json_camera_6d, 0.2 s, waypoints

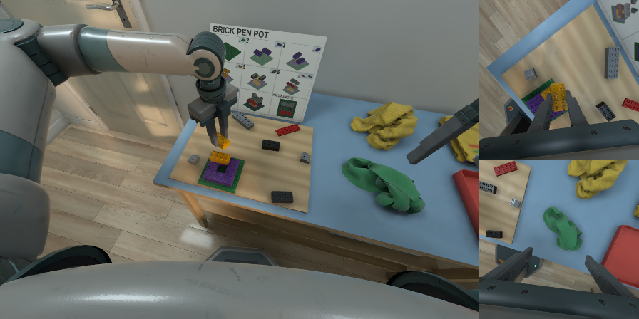R 439 -1 389, 0 55 83, 100 6 -4, 128. L -65 -68 592, 0 54 84, 67 -62 39, 30. Camera 561, 0 -55 -84
{"right": {"position": [0.439, -0.001, 0.389], "rotation": [0.071, -0.832, 0.550, 0.997, 0.059, -0.040], "gripper": 0.128}, "left": {"position": [-0.065, -0.068, 0.592], "rotation": [-0.738, -0.567, 0.365, 0.675, -0.625, 0.393], "gripper": 0.030}}

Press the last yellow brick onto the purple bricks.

{"right": {"position": [0.439, -0.001, 0.389], "rotation": [0.071, -0.834, 0.548, 0.997, 0.058, -0.041], "gripper": 0.128}, "left": {"position": [-0.057, -0.009, 0.555], "rotation": [-0.907, -0.353, 0.230, 0.421, -0.761, 0.493], "gripper": 0.000}}
